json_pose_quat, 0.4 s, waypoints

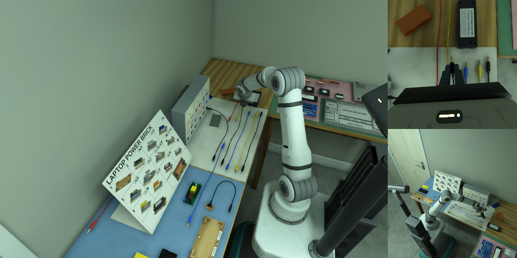R 380 -534 56, 3 -48 -88, -100 -6 0, 9. Base. Camera 225 673 965, 27 -68 -68, -94 -35 -1
{"arm": {"position": [0.380, -0.534, 0.056], "rotation": [0.171, 0.705, -0.664, 0.180], "gripper": 0.009}, "base": [0.000, 0.000, 0.000]}

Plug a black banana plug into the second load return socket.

{"arm": {"position": [0.428, -0.492, 0.071], "rotation": [0.098, 0.859, -0.471, 0.173], "gripper": 0.000}}
